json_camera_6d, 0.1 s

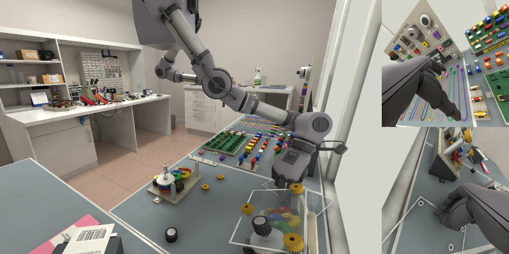R 308 206 526, 13 92 38, -85 30 -44, 12, tips 15 35 123, 22 62 125, 5 62 124, -11 40 65, -27 38 59. L 265 -149 1084, 25 94 25, -94 17 29, 96, tips 15 12 123, 26 -105 124, 5 -106 125, -16 -106 122, -40 -102 103. Base. Camera 391, -1 -95 -31
{"right": {"position": [0.308, 0.206, 0.526], "rotation": [0.515, 0.263, -0.816, -0.848, 0.300, -0.438], "gripper": 0.012, "thumb": [0.015, 0.035, 0.123], "index": [0.022, 0.062, 0.125], "middle": [0.005, 0.062, 0.124], "ring": [-0.011, 0.040, 0.065], "little": [-0.027, 0.038, 0.059]}, "left": {"position": [0.265, -0.149, 1.084], "rotation": [-0.231, 0.310, -0.922, -0.941, 0.168, 0.292], "gripper": 0.096, "thumb": [0.015, 0.012, 0.123], "index": [0.026, -0.105, 0.124], "middle": [0.005, -0.106, 0.125], "ring": [-0.016, -0.106, 0.122], "little": [-0.040, -0.102, 0.103]}, "base": [0.000, 0.000, 0.000]}

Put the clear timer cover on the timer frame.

{"right": {"position": [0.307, 0.213, 0.529], "rotation": [0.514, 0.262, -0.816, -0.847, 0.302, -0.437], "gripper": 0.016, "thumb": [0.015, 0.031, 0.124], "index": [0.022, 0.063, 0.126], "middle": [0.005, 0.063, 0.125], "ring": [-0.011, 0.040, 0.066], "little": [-0.027, 0.037, 0.059]}, "left": {"position": [0.265, -0.149, 1.084], "rotation": [-0.231, 0.310, -0.922, -0.941, 0.168, 0.292], "gripper": 0.096, "thumb": [0.015, 0.012, 0.123], "index": [0.026, -0.105, 0.124], "middle": [0.005, -0.106, 0.125], "ring": [-0.016, -0.106, 0.122], "little": [-0.040, -0.102, 0.103]}, "base": [0.000, 0.000, 0.000]}
